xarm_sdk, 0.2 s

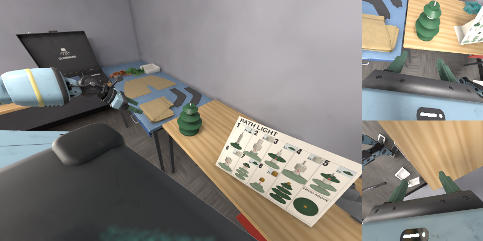R 303 -468 1031, 1 -1 -100, 76 -65 1, 80. L 383 513 1089, 64 -31 -70, -44 -90 1, 75. Base. Head 34 41. Camera 94 47 1441, 62 43 -66, 57 -82 0
right.set_servo_cartesian([303.2, -467.7, 1031.5, 179.3, 0.2, 49.7])
right.set_gripper_position(617)
left.set_servo_cartesian([383.4, 513.0, 1089.0, 179.5, -45.3, -25.5])
left.set_gripper_position(582)
base.move(0.0, 0.0, 0.0)
head.move(34.5, 41.3)

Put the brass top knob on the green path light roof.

right.set_servo_cartesian([303.5, -467.2, 1031.6, 179.3, 0.2, 49.7])
left.set_servo_cartesian([383.5, 513.6, 1088.9, 179.5, -45.3, -25.4])
base.move(-0.9, -5.3, 0.8)
head.move(34.4, 41.3)
